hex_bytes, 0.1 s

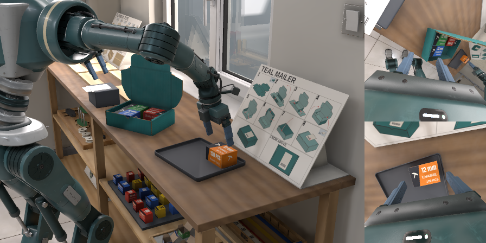R 113 573 1354, 23 97 12, 52 -2 -85, 101. L -342 493 1837, 43 86 -28, 73 -51 -46, 58. Base. Camera 669, 0 36 93, 100 1 0

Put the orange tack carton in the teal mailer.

7F0804882800800800148800800800800800800792800800800
